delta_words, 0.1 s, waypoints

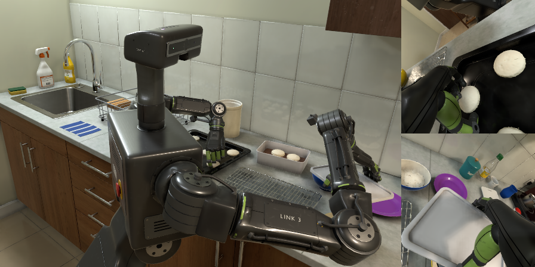R 436 501 832, 1 100 0, 95 -1 32, 96, tips 16 -26 115, 22 120 115, 4 120 117, -12 120 114, -28 112 97. L 70 669 1228, 11 99 -3, 20 1 98, 38, tips 15 -10 113, 15 -83 114, 6 -44 74, -10 -41 66, -21 -39 59. Base. Camera 1575, 1 40 92, 100 -3 0

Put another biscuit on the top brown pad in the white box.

R away 1t497503501i499491504m500494502r500495502l500500500 L left 1 down 11 tipaway 0 close 4t502496497i501505495m500500500r500500499l500500500 B500500500
